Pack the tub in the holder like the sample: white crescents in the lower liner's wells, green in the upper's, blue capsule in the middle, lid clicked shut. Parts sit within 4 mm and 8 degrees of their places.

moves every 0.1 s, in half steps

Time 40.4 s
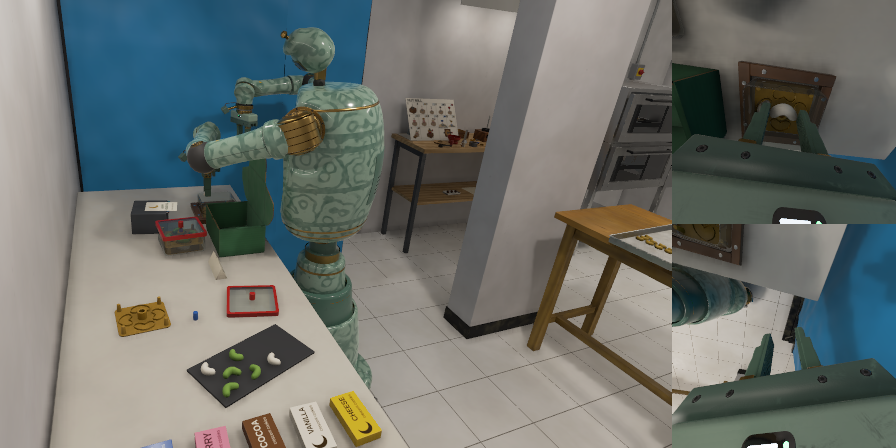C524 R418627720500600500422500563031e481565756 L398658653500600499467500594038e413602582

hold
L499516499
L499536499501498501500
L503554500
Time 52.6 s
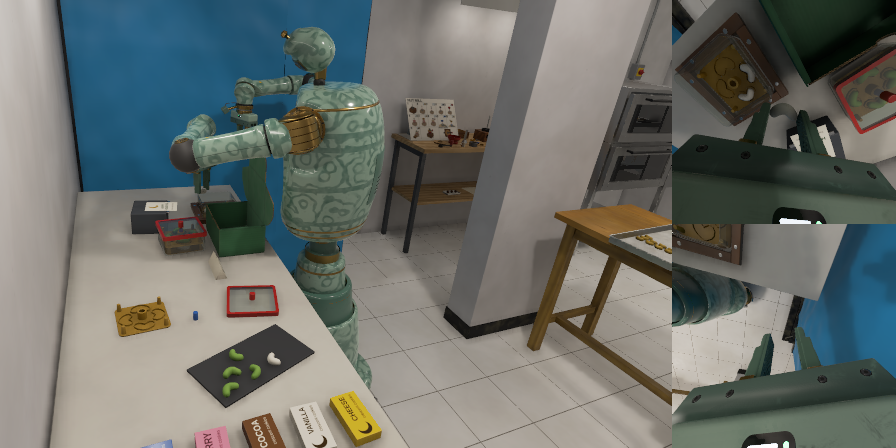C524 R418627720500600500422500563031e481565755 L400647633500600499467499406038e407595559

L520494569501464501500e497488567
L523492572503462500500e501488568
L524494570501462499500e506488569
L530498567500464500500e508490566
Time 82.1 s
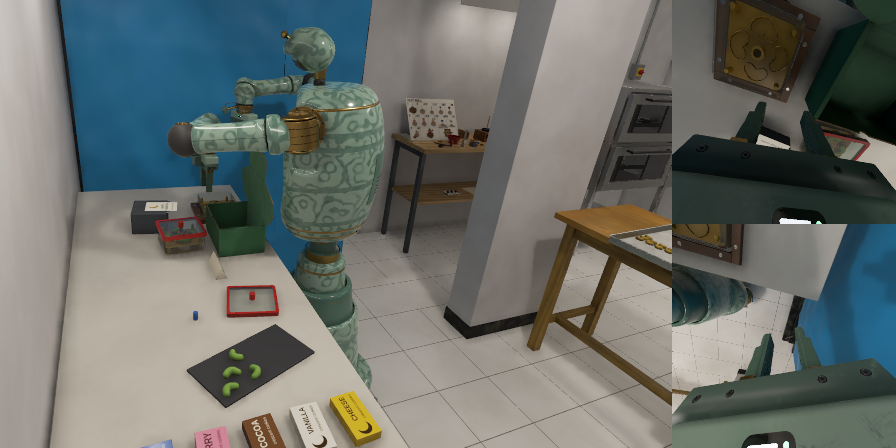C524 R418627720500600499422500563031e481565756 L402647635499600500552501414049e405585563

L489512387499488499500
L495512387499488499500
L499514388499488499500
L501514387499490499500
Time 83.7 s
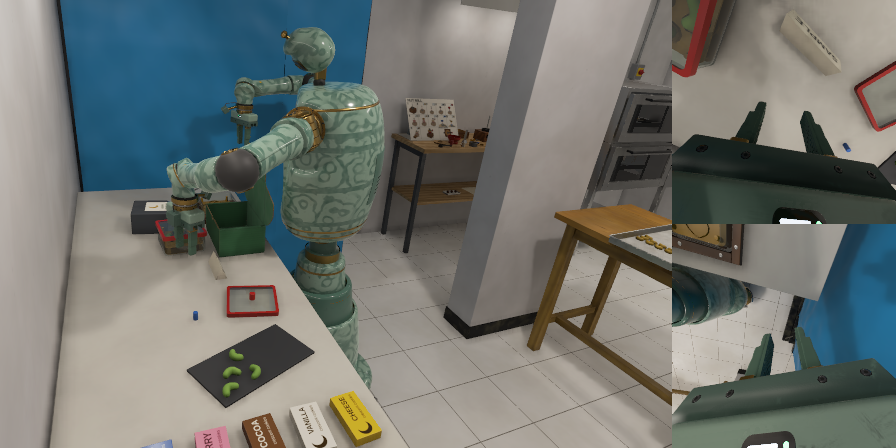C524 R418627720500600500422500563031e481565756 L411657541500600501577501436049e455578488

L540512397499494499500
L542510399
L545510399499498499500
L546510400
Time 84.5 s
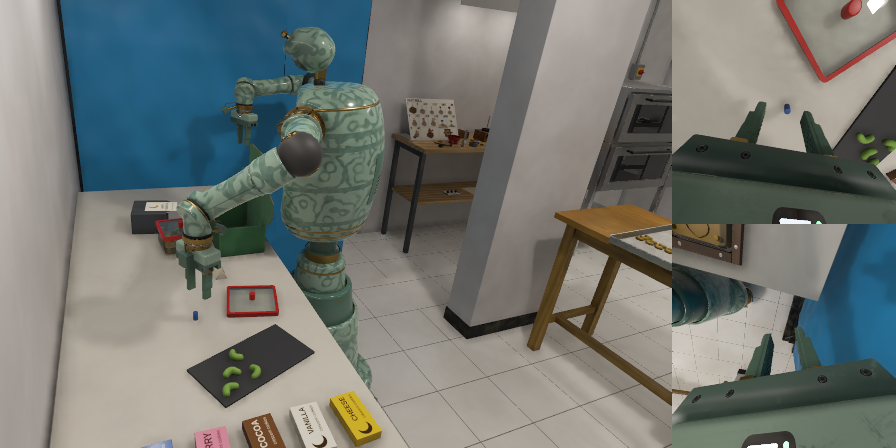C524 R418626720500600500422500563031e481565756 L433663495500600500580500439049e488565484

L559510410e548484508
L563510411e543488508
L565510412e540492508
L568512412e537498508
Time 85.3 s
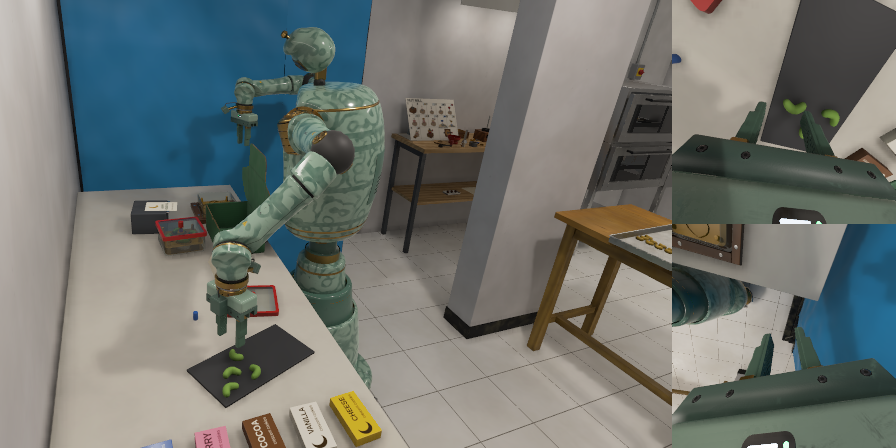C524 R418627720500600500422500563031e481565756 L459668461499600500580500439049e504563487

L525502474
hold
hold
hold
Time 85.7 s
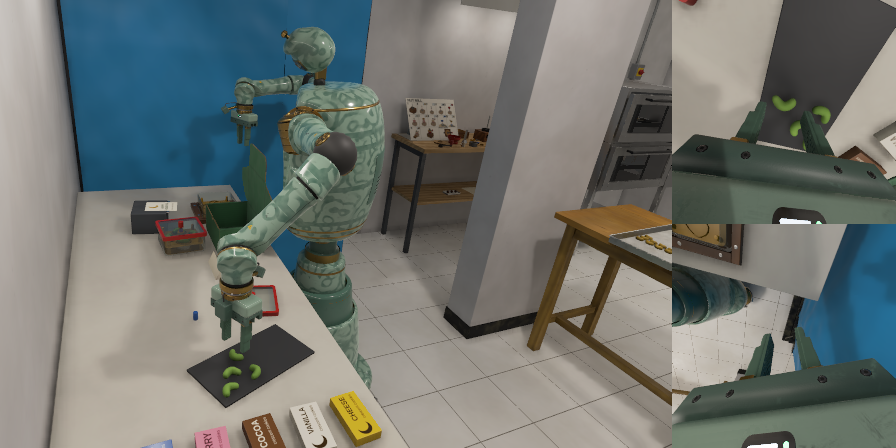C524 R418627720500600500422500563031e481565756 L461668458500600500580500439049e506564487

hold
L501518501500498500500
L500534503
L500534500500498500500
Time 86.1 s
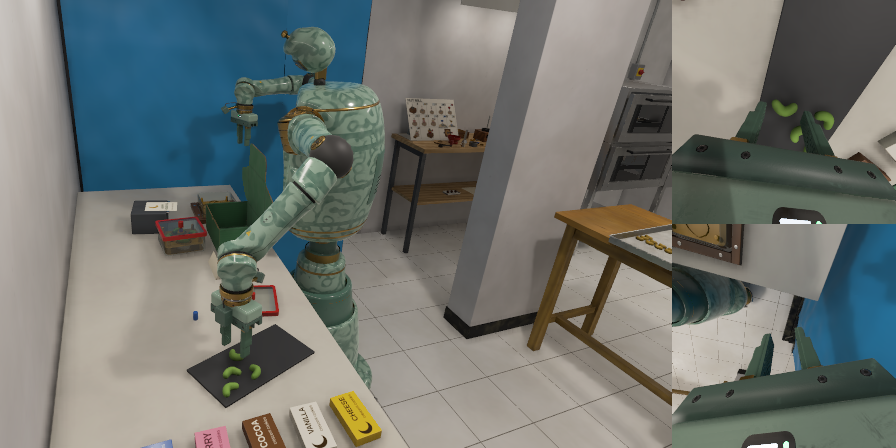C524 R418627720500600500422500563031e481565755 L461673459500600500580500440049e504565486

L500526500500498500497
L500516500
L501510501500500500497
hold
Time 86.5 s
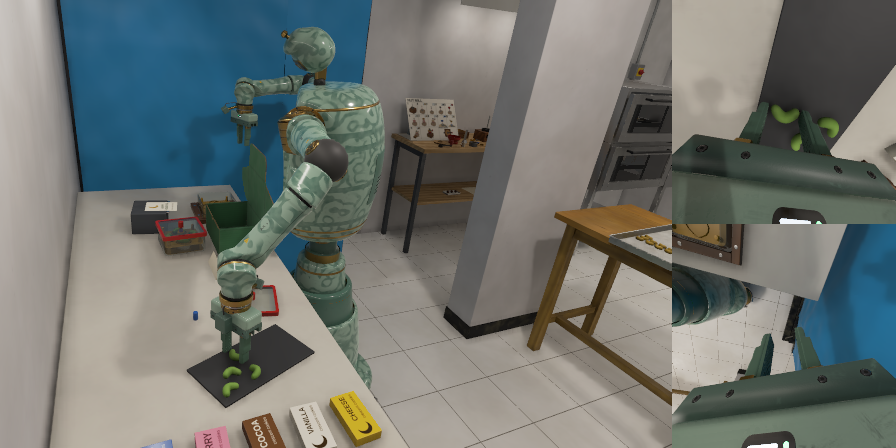C524 R418627720500600500422500563031e481565756 L461676459500600500581500441044e502567486

L500500500500500500497
hold
L500498500500500500497
hold
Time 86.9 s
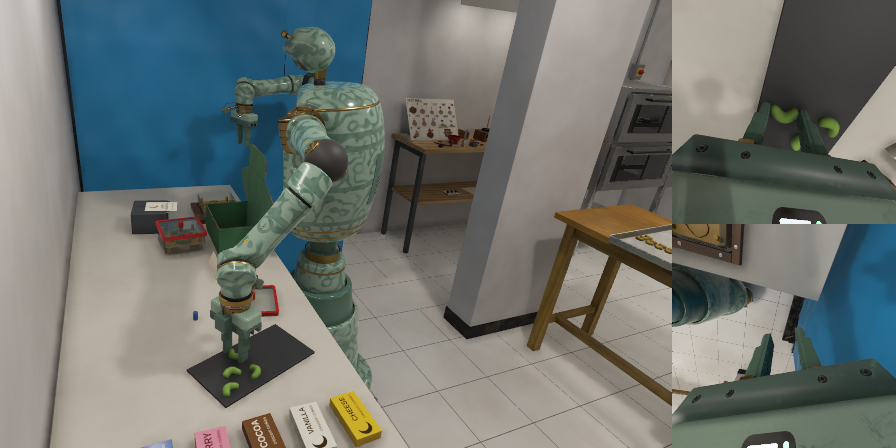C524 R418627720500600500422500563031e481565756 L461676459500600500581500441039e501567486

L503500500
L501494501
L499466501
L493438507500502500500
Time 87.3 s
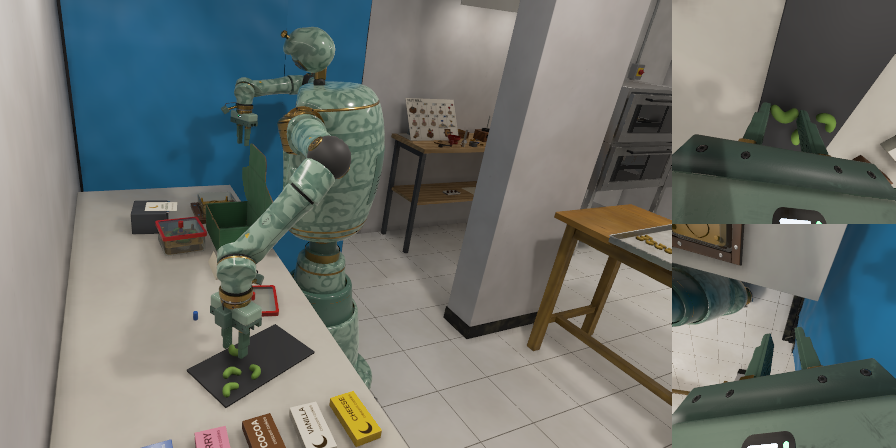C524 R418627720500600500422500563031e481565755 L461673459500600500581500441039e503566486

L475438534500506500500e519468510
L452452562500512500500e501474504
L438470579500514500500e483482498
L434484586501514499500e472492492
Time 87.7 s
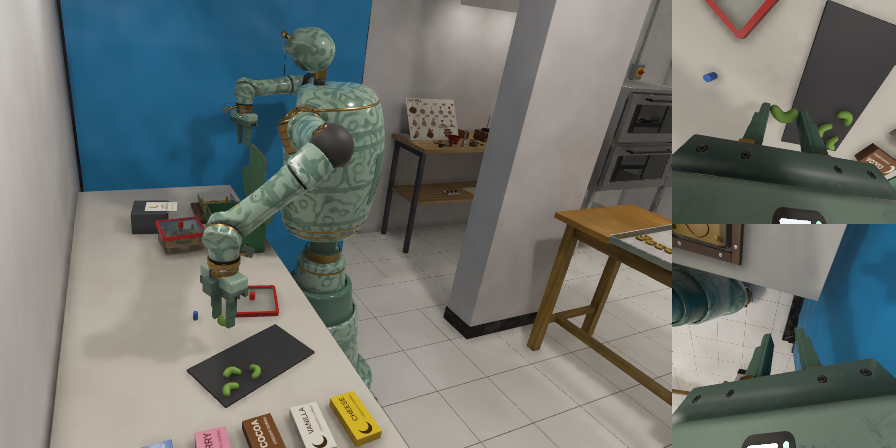C524 R418627720500600500422500563031e481565756 L452663470500600500576500435039e504559487

L437490589500514500500e464502491
L438492590501514501500e462506491
L440492592501514501500e455510490
L440490592500514500500e449516490
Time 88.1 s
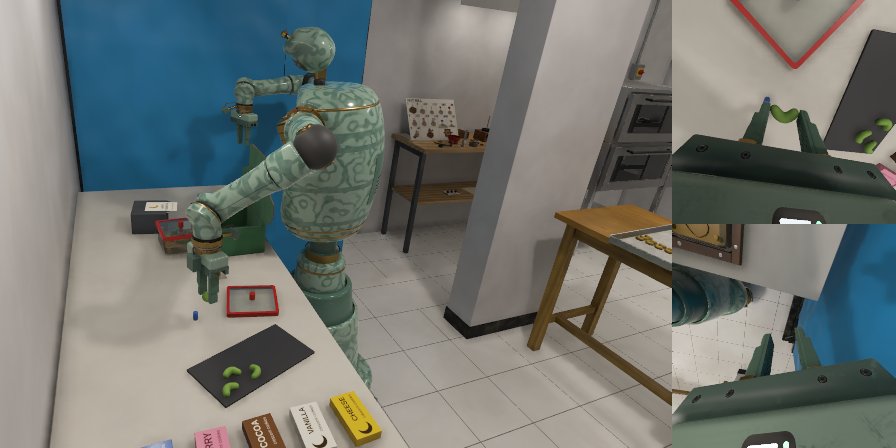C524 R418627720500600500422500563031e481565755 L439661490500600500569500427039e495560485

L440490592500514500500e446522490
L441492590501514501500
L444492593501514501500
L448492597500514500500
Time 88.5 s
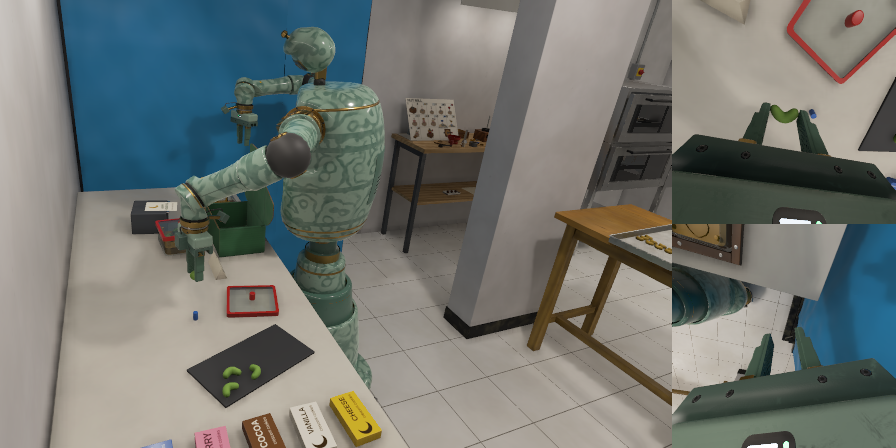C524 R418627720500600500422500563031e481565755 L426658510500600500560500420039e482566483

L450490599500514500500
L450490596501514499500
L451490597503512500500
L452492599501512501500
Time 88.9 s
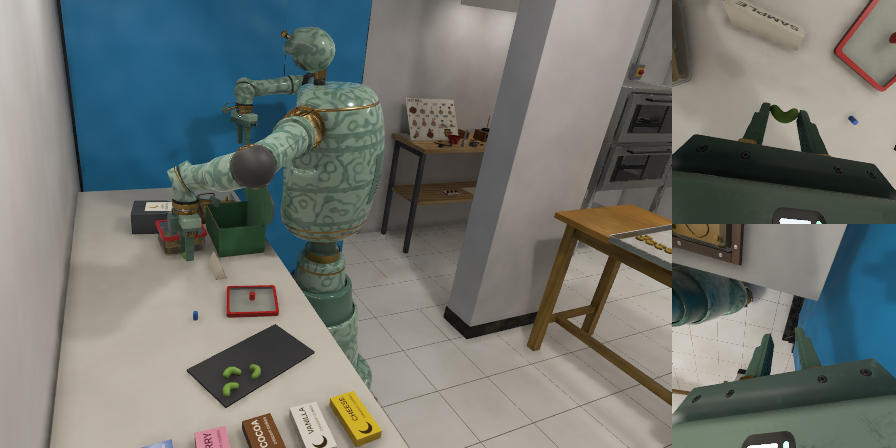C524 R418627720500600500422500563031e481565755 L414656534500600500551500414039e464574485

L457490603500514500500
L458490601500514500500
L460490603501514501500e409530548
L462490603501514501500e409522557
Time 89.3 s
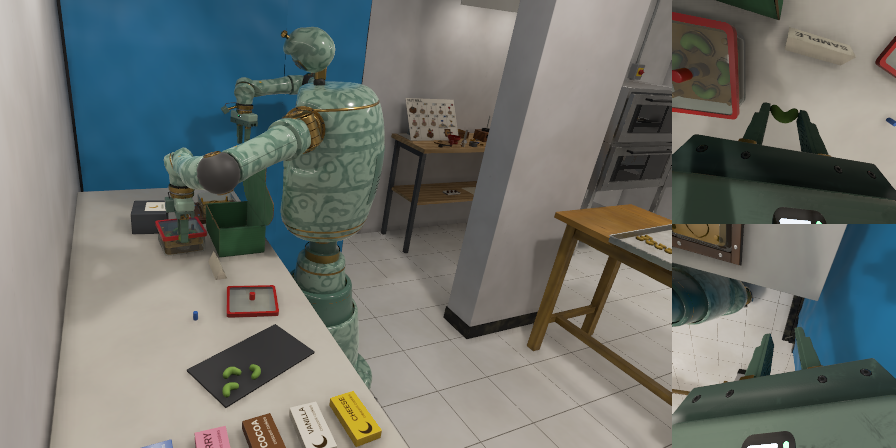C524 R418627720500600500422500563031e481565755 L406654553500600500543500410039e444583494

L465490603501514501500
L469490604501514501500
L474490605
L475488607500504500500
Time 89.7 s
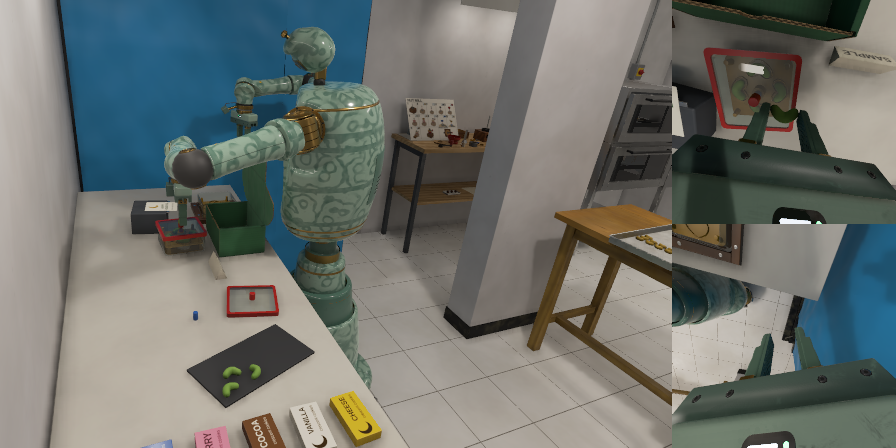C524 R418627720500600500422500563031e481565755 L398652579500600499534499406039e426587510

L478488607
L481488606
L485490608
L491490608503500500500
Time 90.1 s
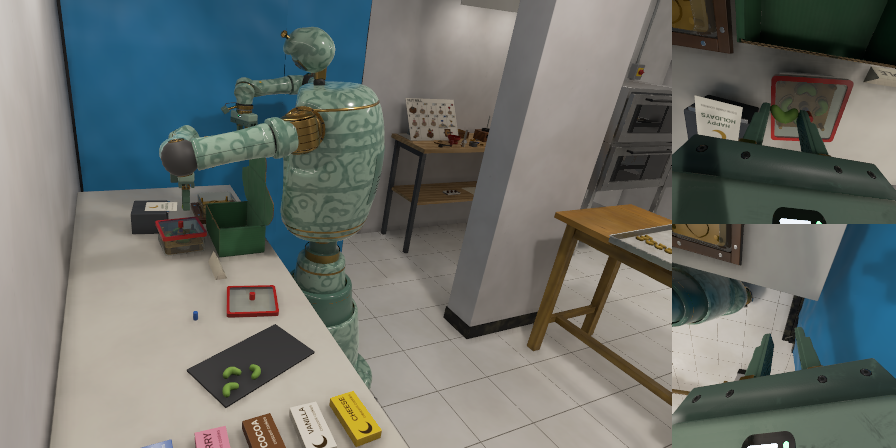C524 R418627720500600500422500563031e481565755 L394650602500600499534499406039e412587530

L494488608
L496488608
L499490608
L506490609
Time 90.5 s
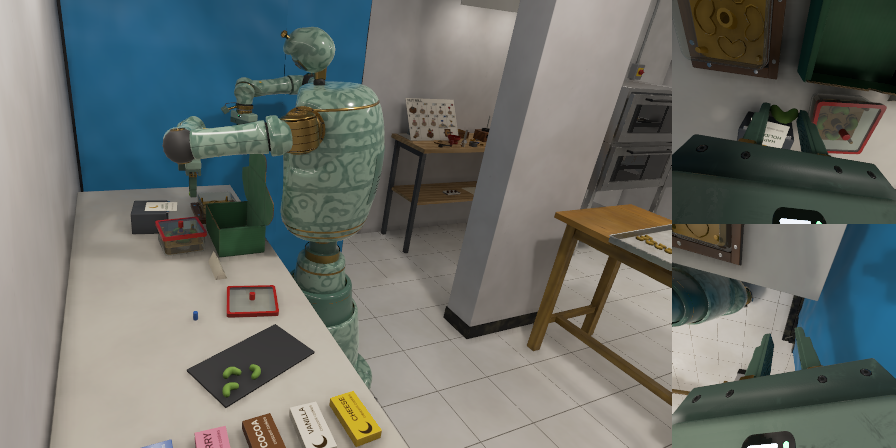C524 R418627720500600500422500563031e481565755 L394648626500600499534499406039e406586552

L511490607e496502602
L513494604e505506599
L516514596
L517536580
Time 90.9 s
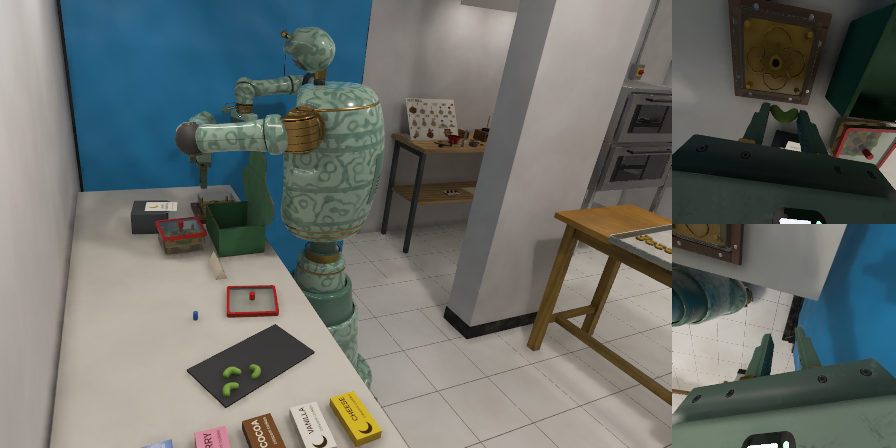C524 R418627720500600500422500563031e481565755 L396648646500600499534499406039e407587575

L512550548
L507552521
L501534504
hold
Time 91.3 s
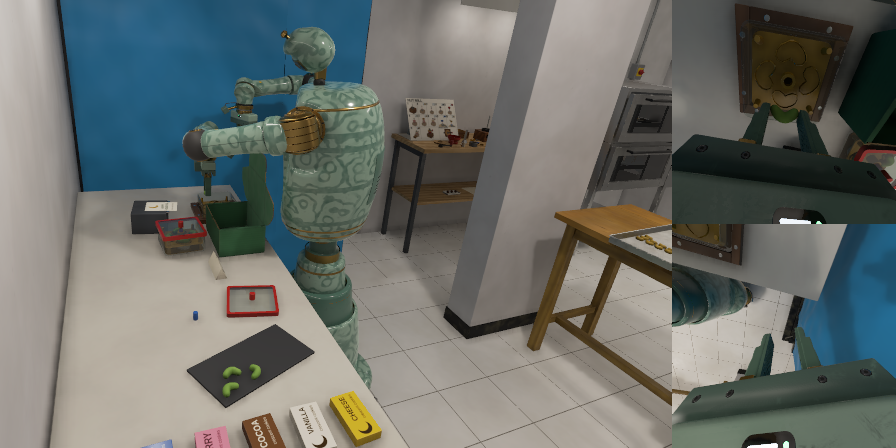C524 R418627720500600500422500563031e481565755 L398658653500600500534500406039e410593582

hold
L500500497
hold
hold
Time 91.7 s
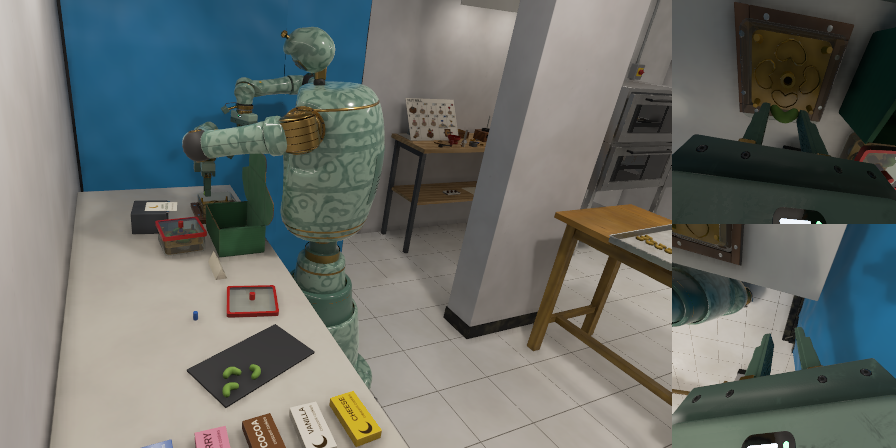C524 R418627720500600500422500563031e481565756 L398658652500600500533500406039e410593582

L501516499
L501534499
L501540499
L500536497
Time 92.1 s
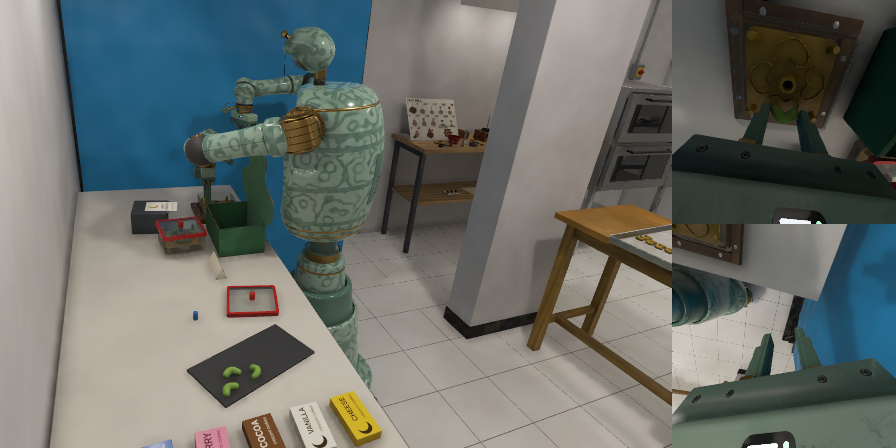C524 R418627720500600500422500563031e481565756 L398664652500600500533500406039e411597582

L501530499
L501524499500500500500
L500516500
L500508500
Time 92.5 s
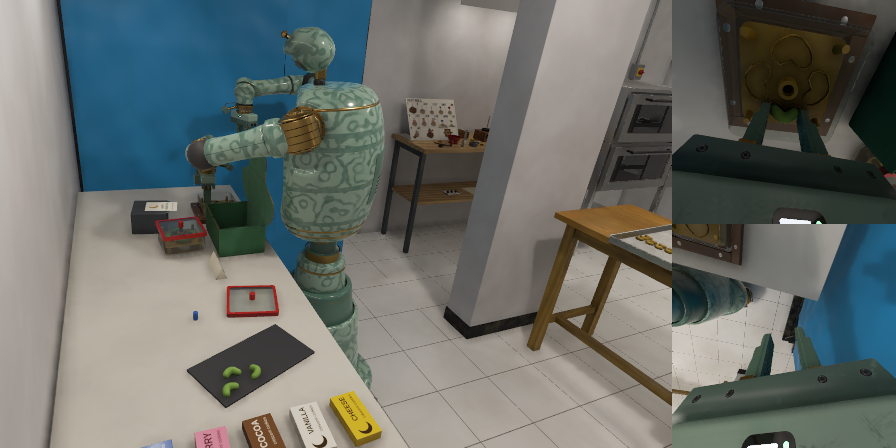C524 R418627720500600500422500563031e481565756 L398669652500600500534500406039e412600583

L501502499
L501500499500500500507
hold
hold
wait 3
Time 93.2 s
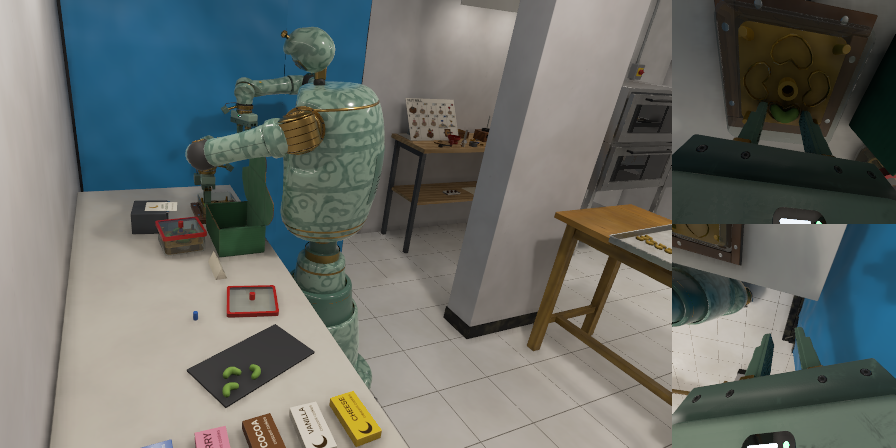C524 R418627720500600500422500563031e481565755 L398670652500600500534500406046e413600583

L500464497
L497428494
L495408485500492500500
L494404469500484500504
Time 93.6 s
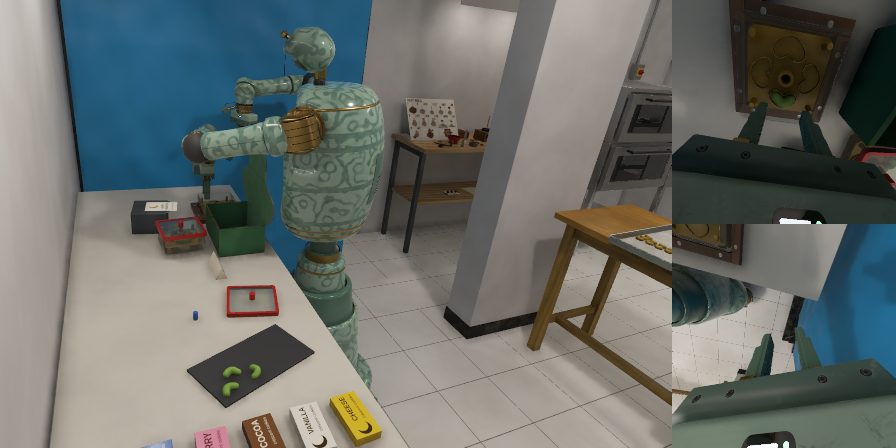C524 R418627720500600500422500563031e481565755 L397657650500600500536500407046e409593580

L489418442500478500500
L484440418500476500500
L485472400499478499500
L491498391499478499500
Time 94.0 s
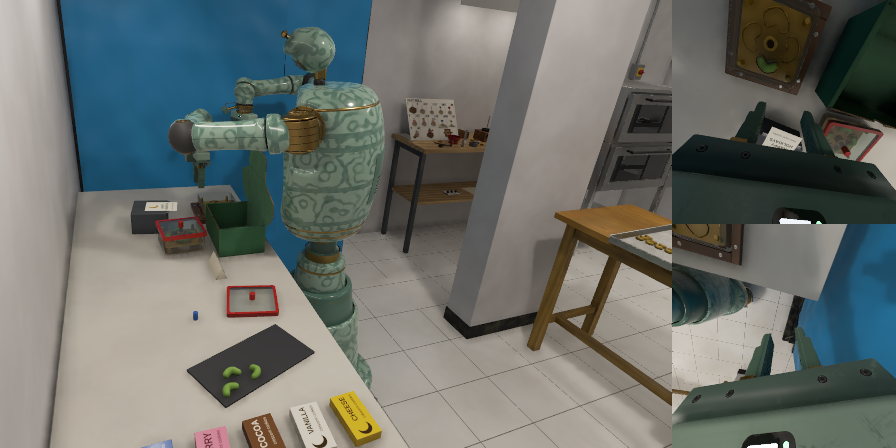C524 R418627720500600499422500563031e481565756 L395644634499600500550501414050e405583563

L496512388499476499500e508506394
L501514387499476499500
L505514388500476500500
L511514388500476500500
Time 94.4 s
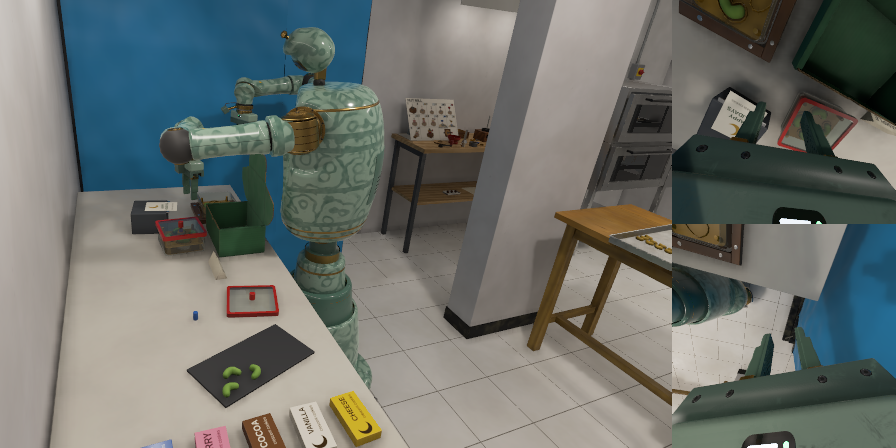C524 R418627720500600499422500563031e481565756 L394647611499600500565501424050e408584540

L513514388499476499500
L513514388499478499500
L518516389499478499500
L523514392499478499500
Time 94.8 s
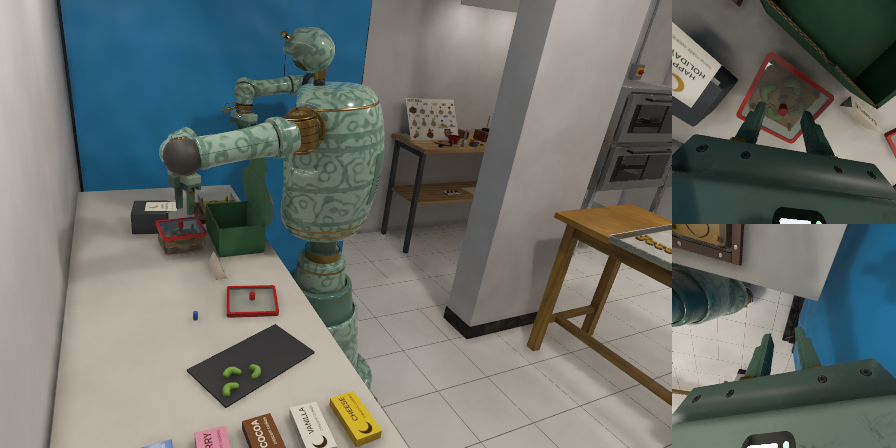C524 R418627720500600499422500563031e481565756 L397649590499600500575501434050e418583518

L526512392499476499500
L528514391499476499500
L530514393499478501500
L533512396500478500500
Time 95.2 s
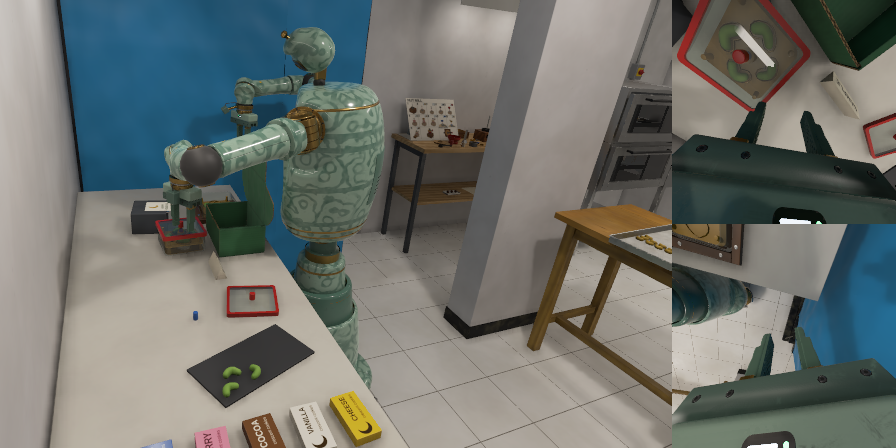C524 R418627720500600499422500563031e481565756 L403653563500600500587501450050e435582500

L536510396499478499500
L539512396499478499500
L539512396499478499500
L540512397497478500500
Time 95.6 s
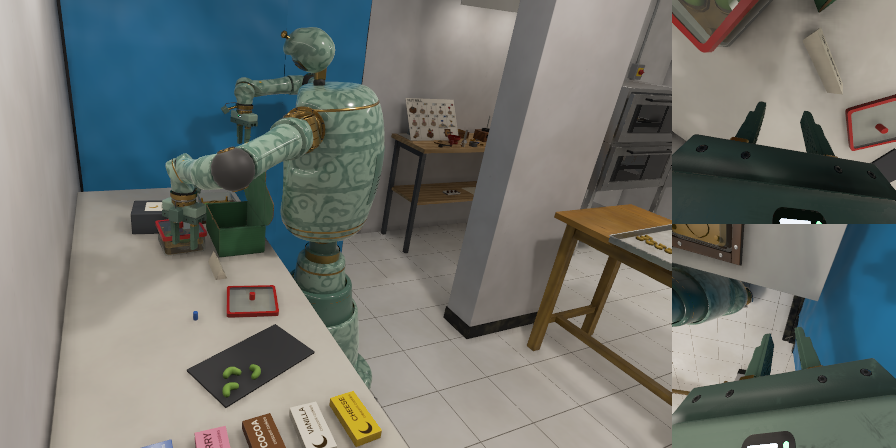C524 R418627720500600499422500563031e481565756 L411656541500600500594500466050e455577488

L543512397499476501500
L545510399500476500500
L548510399499478499500
L548512401499478499500
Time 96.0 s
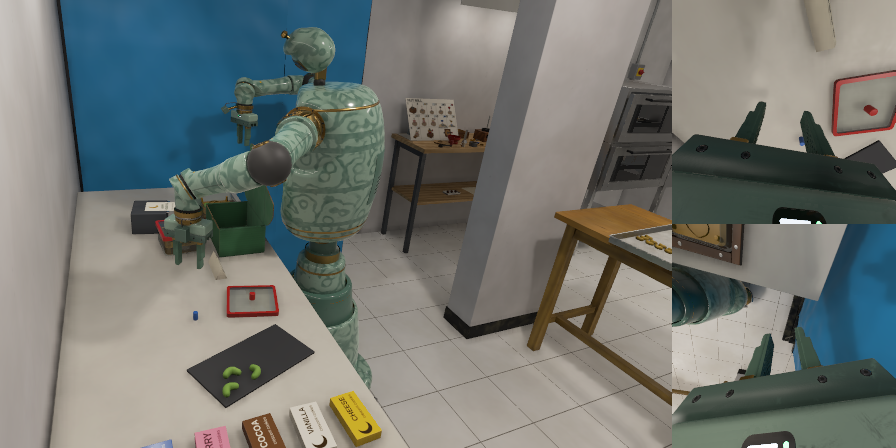C524 R418627720500600500422500563031e481565756 L421658519500600500599500483050e474570484

L548512401500478500500
L550510401500478500500e571480501
L552510403499478499500
L553512404500476500500
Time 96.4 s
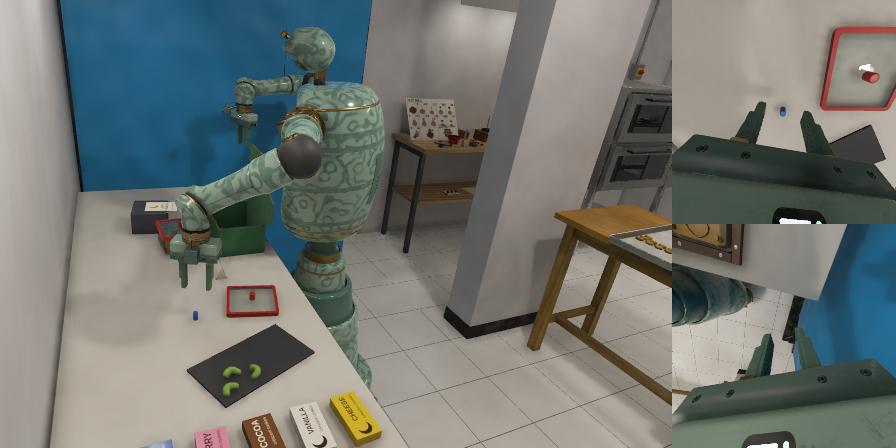C524 R418627720500600500422500563031e481565756 L429661500500600500600500498050e489565484

L556512404500476500500
L553510404500478500500e543492508
L555510406499478499500e533498506
L556512407499478499500e526502505
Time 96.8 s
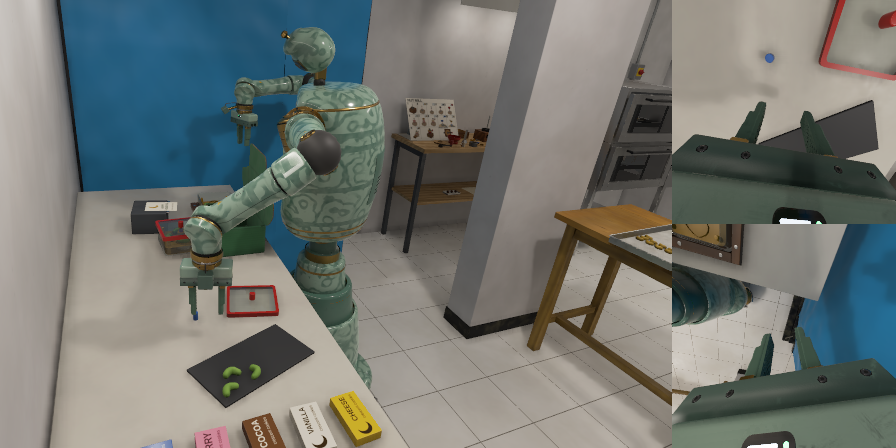C524 R418627720500600500422500563031e481565756 L442664477500600500598500518050e498563485

L556512407500478500500e521506504
L555510408499478501500e517510502
L556510410500478500500e510514501
L555510414500478500500e506520500
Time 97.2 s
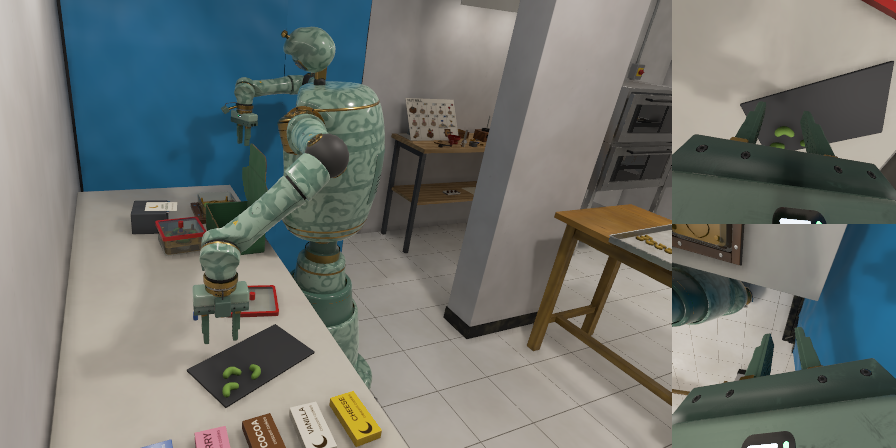C524 R418627720500600500422500563031e481565756 L455667456500600501594500534050e502565486

L545508430499482499500e503520500
L533506448499488499500
L518504473497492500500
hold
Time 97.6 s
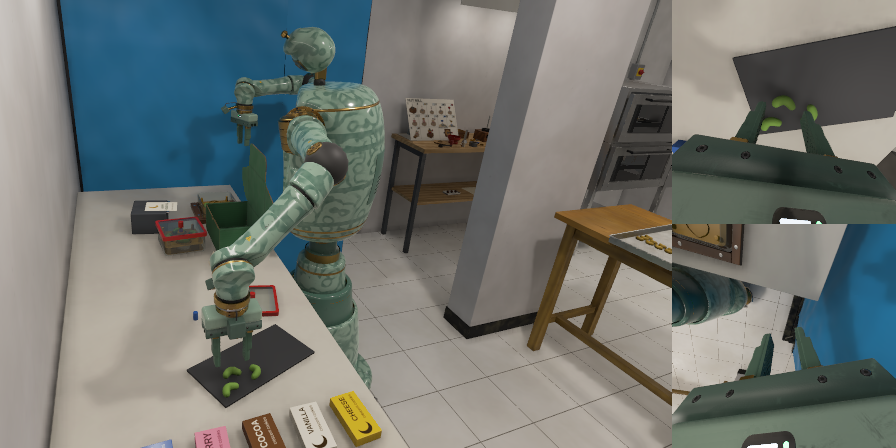C524 R418627720500600500422500563031e481565756 L462668444500600500590500544050e502569486

L501498499500500500500
hold
hold
hold
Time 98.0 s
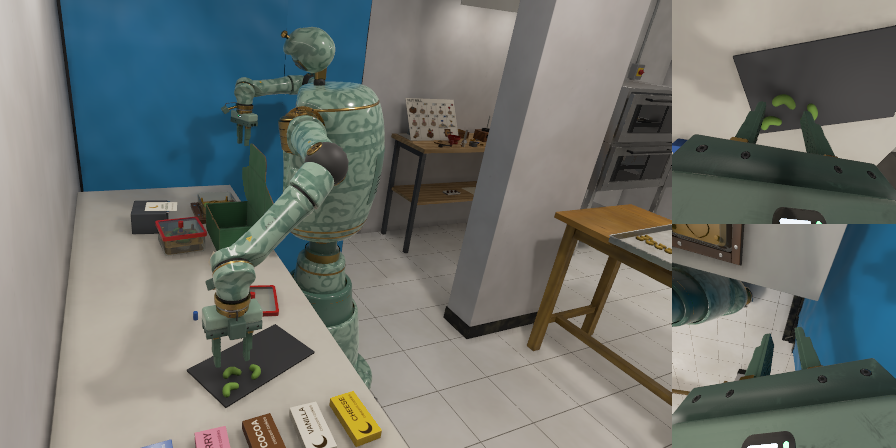C524 R418627720500600500422500563031e481565756 L462668444500600500590500544050e502569486

hold
L500518500
L500534500501500501500
L500536500
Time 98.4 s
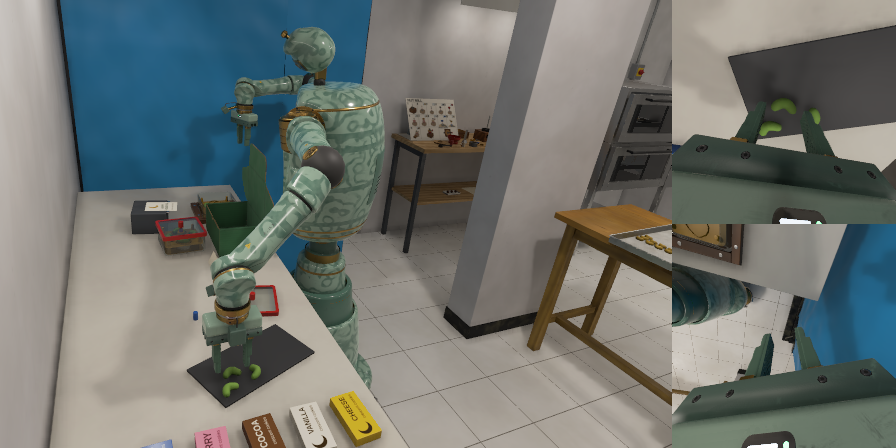C524 R418627720500600500422500563031e481565756 L462673444499600501590500544050e500571485

L500528500500500500497
L501516501
L501508501500500500497
hold
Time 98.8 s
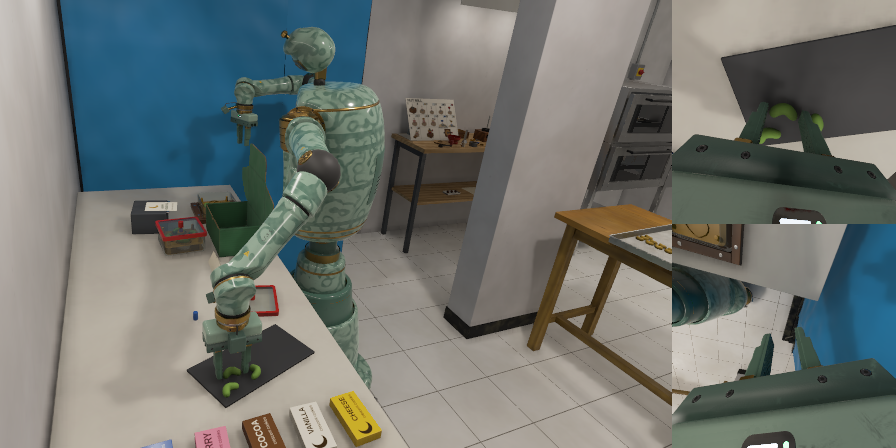C524 R418627720500600500422500563031e481565756 L462676444500600501590500544044e498573485

L500500500500500500497
hold
L500500500500500500497
hold
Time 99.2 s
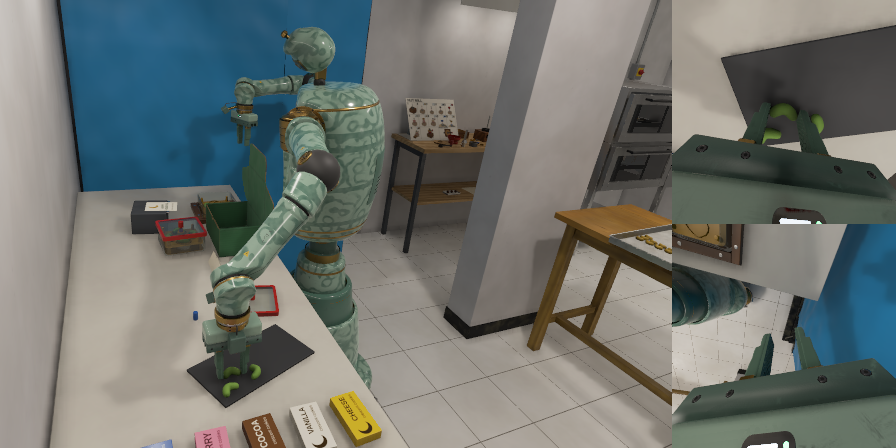C524 R418627720500600500422500563031e481565756 L462676444499600501590500544039e498573485

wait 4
L501502501
hold
hold
L501466501500502500500
L497432506500506500500
L481422523500516500500
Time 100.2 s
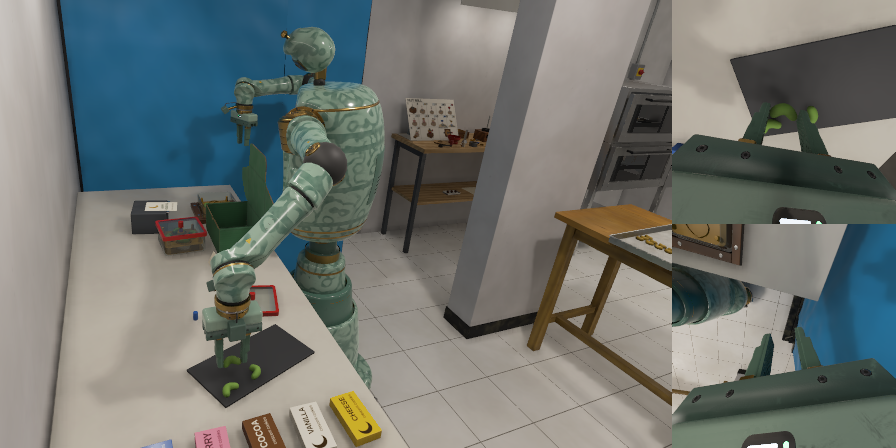C524 R418627720500600500422500563031e481565755 L462669445500600501591500542039e501569485

L460432545500528500500e524464509
L443456568500534500500
L437480583500536500500
L437492592500536500500
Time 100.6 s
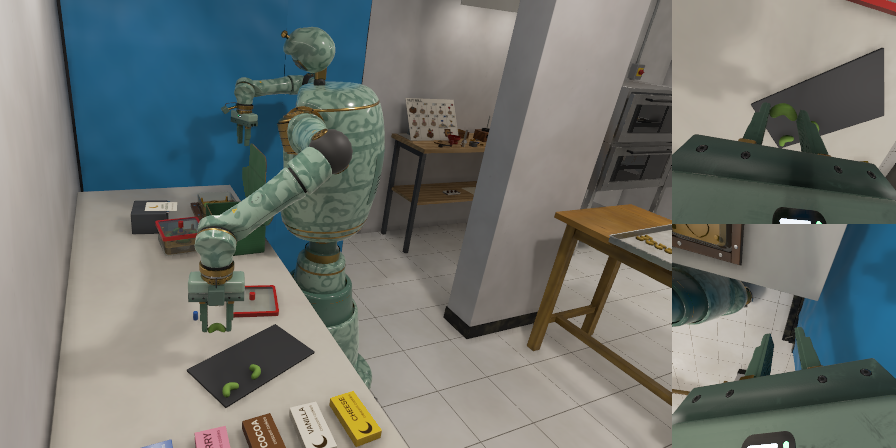C524 R418627720500600500422500563031e481565755 L449659461500600500599500516039e503562486

L440492592500536500500e482496496
L442492594501536499500e480502495
L445494594501534499500e476504493
L447494596501534501500
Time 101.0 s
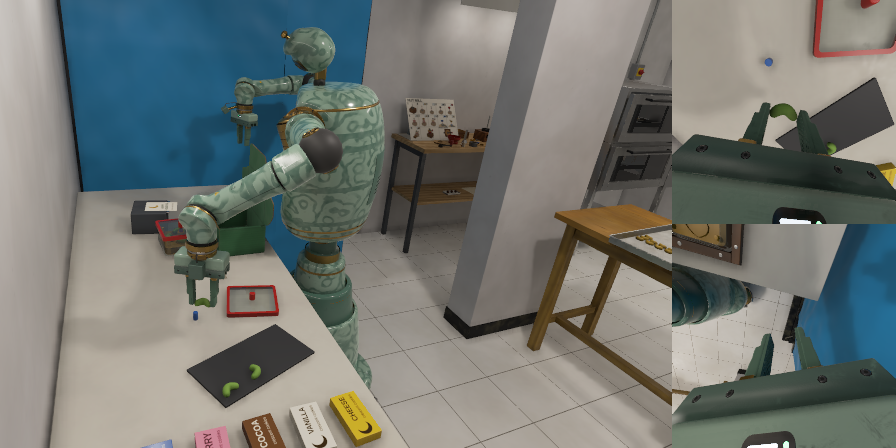C524 R418627720500600500422500563031e481565756 L437658482500600500599500489039e498562485

L447494596501534501500
L451494597500534500500
L451494600500536500500
L454494600501536499500
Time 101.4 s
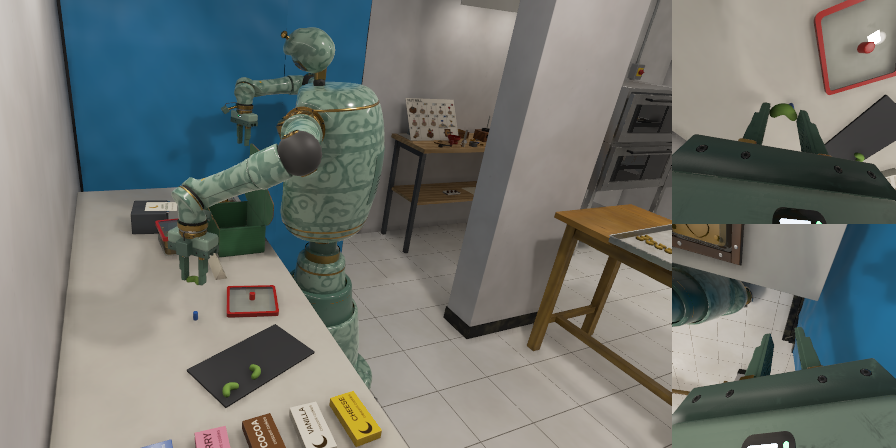C524 R418627720500600500422500563031e481565756 L426656503500600500593500463039e488564484

L455494601501534499500
L457494603500534500500
L457494603501534501500
L458494604501534501500
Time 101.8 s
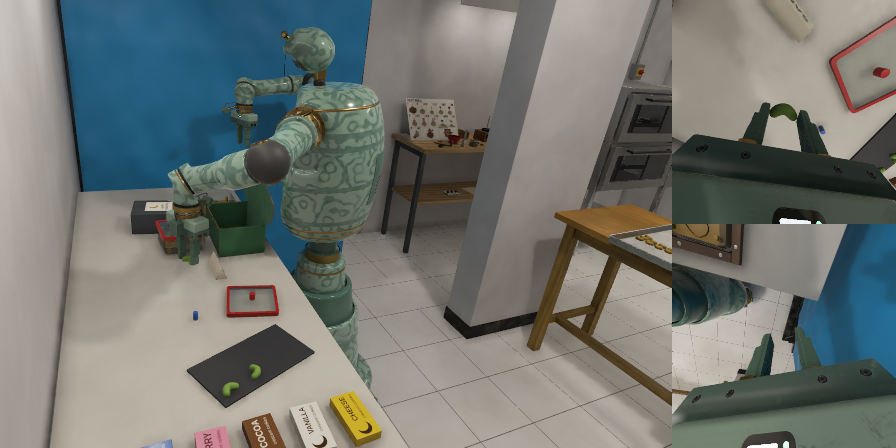C524 R418627720500600500422500563031e481565756 L418655523500600500582500443039e472571484

L461494604500536500500
L465492605500536500500
L467492604501534501500e407528536
L468494605501534501500e405524544
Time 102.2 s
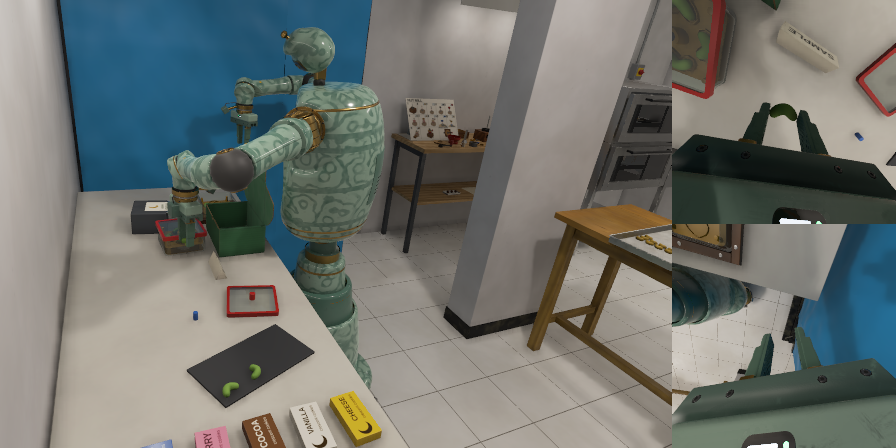C524 R418627720500600500422500563031e481565756 L410653548500600500562500421039e452579490

L467492607500534500500
L471494608501536499500
L472492607501534501500
L477492608501526501500
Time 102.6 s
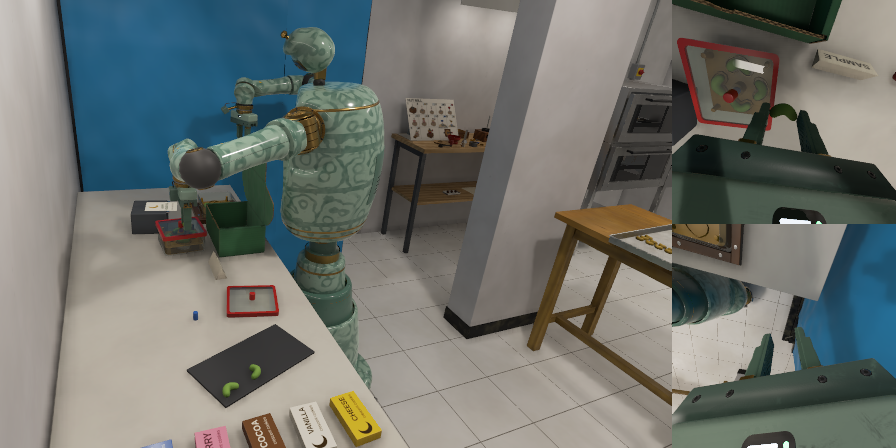C524 R418627720500600500422500563031e481565756 L403652572500600500539500408039e432584503

L481492609501518501500
L484492609
L484494609
L485494608501500499500
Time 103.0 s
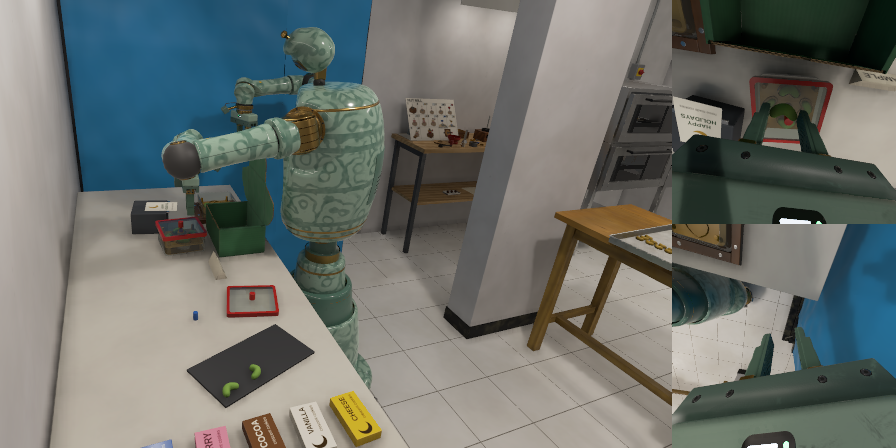C524 R418627720500600500422500563031e481565756 L400651595500600499534500406039e416586523

L489492609
L498490609
L504490609
L506492609
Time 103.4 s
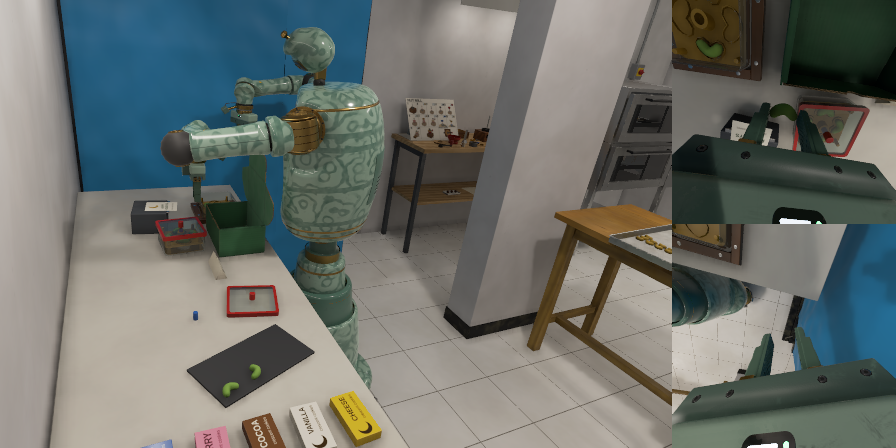C524 R418627720500600500422500563031e481565756 L399649619500600499534499406039e407586545

L511492610e486504604
L516490607e495504601
L525490604
L535490603
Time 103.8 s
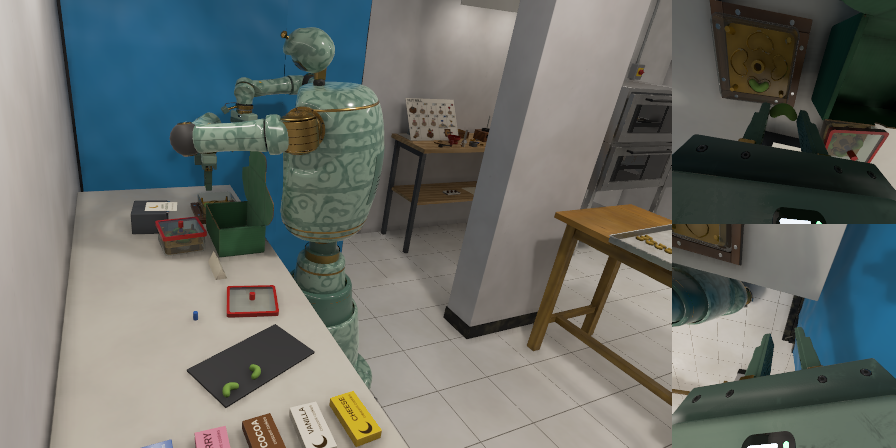C524 R418627720500600500422500563031e481565756 L402647640500600499534499406039e405585568

L542494598
L550514584
L551538565
L535552536
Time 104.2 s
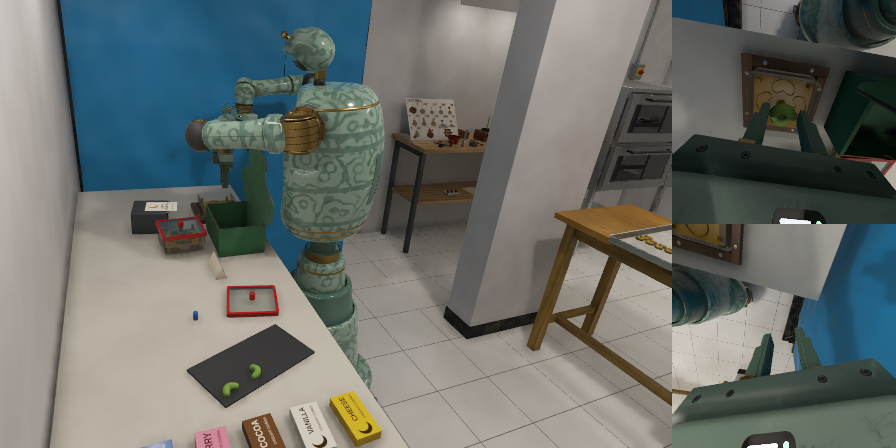C524 R418627720500600500422500563031e481565756 L413652659500600499534499406039e410587587

L514552514
L504534501
hold
hold
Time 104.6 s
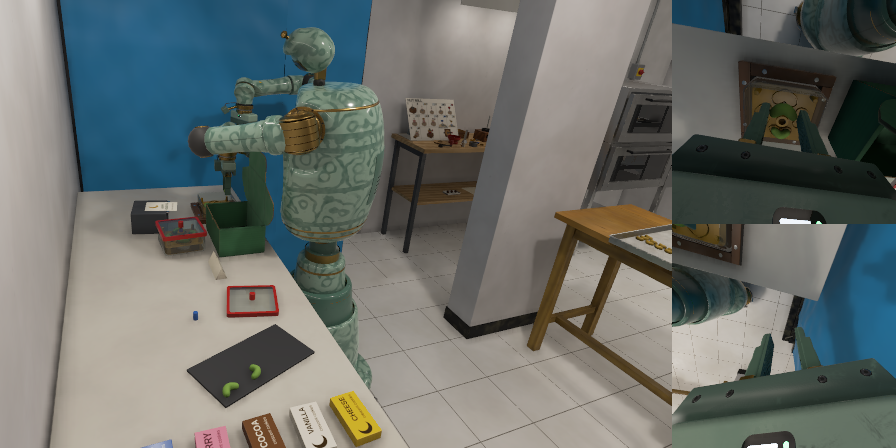C524 R418627720500600500422500563031e481565756 L414658660500600500534500406039e412592589

hold
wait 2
L500498497
hold
hold
